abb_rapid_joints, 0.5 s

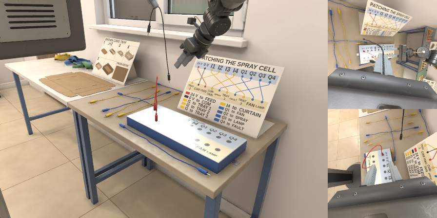R joints 91 24 -110 85 -35 22 67, 582 -38 1018, -3 64 -77, 100 5 0, 36. L joints 106 36 -88 90 -66 18 -37, 620 152 1224, 22 -52 -82, -22 -85 48, 2. Torso joints 830. Base. Camera -86 -599 1208, 66 64 -40, 70 -71 1
T_ROB_R: MoveAbsJ [91.3,23.9,-109.5,85.0,-34.9,21.9,66.7], vmax, fine, tool0;
T_ROB_R: g_MoveTo 35.8;
T_ROB_L: MoveAbsJ [105.7,35.8,-87.8,89.9,-66.3,18.1,-36.7], vmax, fine, tool0;
T_ROB_L: g_MoveTo 2.4;
Set_torso [830.4];
Set_base [0.0,0.0,0.0];

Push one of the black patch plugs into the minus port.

T_ROB_R: MoveAbsJ [82.5,13.1,-113.5,67.2,-31.6,28.2,55.6], vmax, fine, tool0;
T_ROB_L: MoveAbsJ [98.5,33.4,-80.9,104.6,-58.8,2.4,-3.0], vmax, fine, tool0;
T_ROB_L: g_MoveTo 0.0;
Set_torso [831.8];
Set_base [0.1,0.0,0.0];
